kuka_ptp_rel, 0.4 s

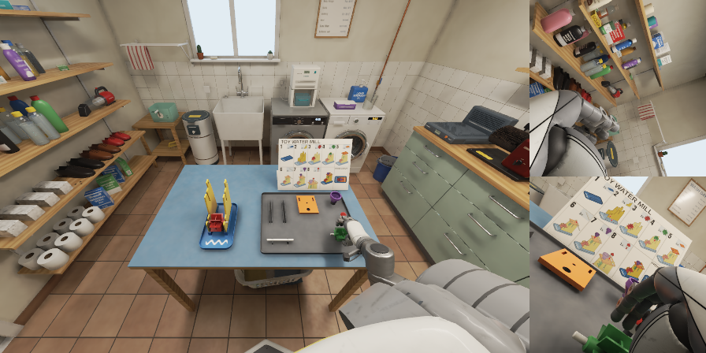R joints -36 48 -12 109 -40 -34 97, 367 -531 877, 35 -16 -92, 83 -40 38, 61, tips 12 12 134, 25 90 136, 6 90 136, -11 90 131. L joints 35 134 -53 135 -55 -30 -81, 508 351 1469, 69 -71 16, -72 -64 26, 104, tips 9 10 133, 25 -112 135, 6 -113 135, -11 -113 131. Torso joints 872. Base. Head -26 41. Camera 127 -37 1580, 68 -33 -65, -43 -90 0

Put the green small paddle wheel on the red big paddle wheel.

R: PTP_REL {A1 0.06, A2 -0.13, A3 -0.05, A4 -0.08, A5 -0.10, A6 0.02, A7 -0.02}
R: GRIP(50.6)
R: SET_thumb({thumb_x 0.9, thumb_y 5.3, thumb_z 0.0})
R: SET_index({index_x 0.1, index_y -4.8, index_z 0.0})
R: SET_middle({middle_x 0.0, middle_y -4.6, middle_z 0.0})
R: SET_ring({ring_x 0.0, ring_y -5.2, ring_z 0.0})
